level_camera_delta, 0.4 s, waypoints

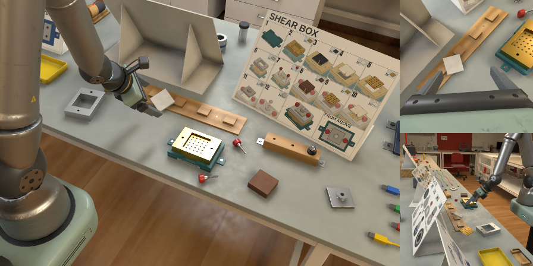R -109 702 798, 51 76 41, 39 22 -89, 103. Base. Camera 802, 3 73 69, 100 -5 0

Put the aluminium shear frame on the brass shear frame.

R393508535489447510500
